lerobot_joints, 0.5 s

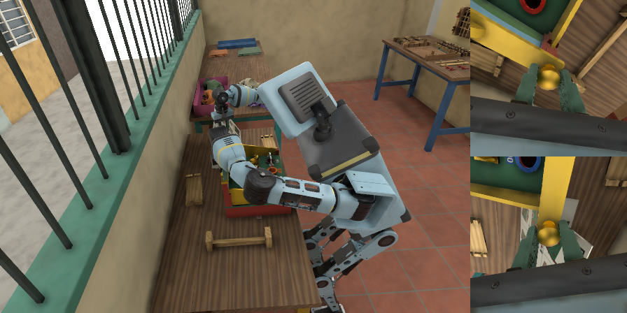R joints 135 62 -90 86 -84 105 -87, 526 -435 269, 0 -1 -100, 93 38 0, 29. L joints 133 0 -87 69 -78 97 87, 528 -50 268, 0 -1 -100, -30 95 -1, 29. Torso joints 378. Base. Camera 441 931 1065, 2 -81 -58, -100 3 -8
{"right_j1.pos": 134.9, "right_j2.pos": 62.2, "right_j3.pos": -90.0, "right_j4.pos": 86.4, "right_j5.pos": -83.7, "right_j6.pos": 104.6, "right_j7.pos": -87.2, "right_grip.pos": 26, "left_j1.pos": 133.0, "left_j2.pos": 0.5, "left_j3.pos": -87.4, "left_j4.pos": 68.6, "left_j5.pos": -77.8, "left_j6.pos": 97.2, "left_j7.pos": 86.9, "left_grip.pos": 26, "t1.pos": 378.1, "forward.pos": 0.0, "left.pos": 0.0, "turn_left.pos": 0.0}

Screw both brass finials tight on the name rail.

{"right_j1.pos": 134.6, "right_j2.pos": 62.5, "right_j3.pos": -89.6, "right_j4.pos": 86.9, "right_j5.pos": -83.9, "right_j6.pos": 104.6, "right_j7.pos": -23.8, "right_grip.pos": 0, "left_j1.pos": 131.0, "left_j2.pos": 0.5, "left_j3.pos": -84.1, "left_j4.pos": 69.3, "left_j5.pos": -81.2, "left_j6.pos": 99.4, "left_j7.pos": 24.1, "left_grip.pos": 0, "t1.pos": 378.3, "forward.pos": -0.2, "left.pos": 0.0, "turn_left.pos": 0.0}
